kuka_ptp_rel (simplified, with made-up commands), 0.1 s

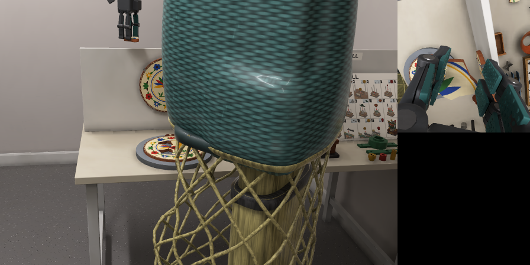R joints 138 48 33 114 -68 -63 32, 669 -310 427, 1 0 -100, 23 -97 0, 45. Torso joints 838. Base. Camera -551 992 711, 52 -77 -36, -82 -57 4

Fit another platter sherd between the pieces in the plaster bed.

PTP_REL {A1 -0.54, A2 0.62, A3 -0.77, A4 2.64, A5 -2.38, A6 1.53, A7 1.46}
GRIP(37.4)
